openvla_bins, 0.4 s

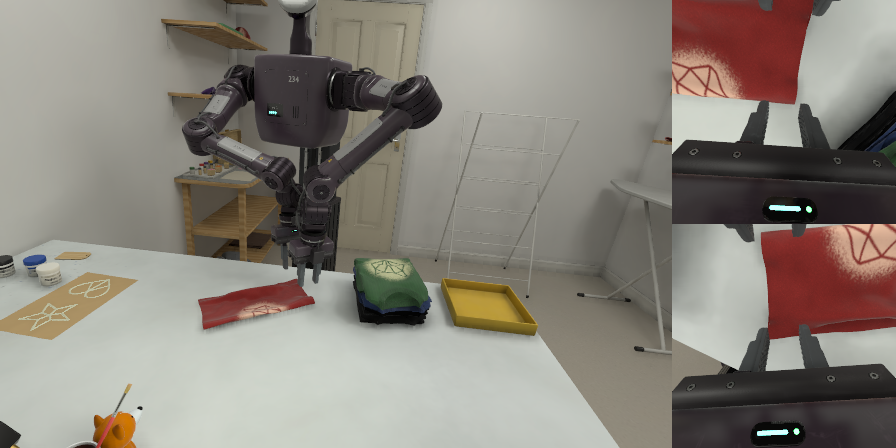R -131 119 1031, 0 98 21, -86 11 -49, 34. L -77 154 947, -12 90 41, 86 -11 49, 34. Base. Camera 548, 7 -94 -34

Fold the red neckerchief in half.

128 132 130 128 128 128 79 127 132 130 128 128 128 79 128 128 128
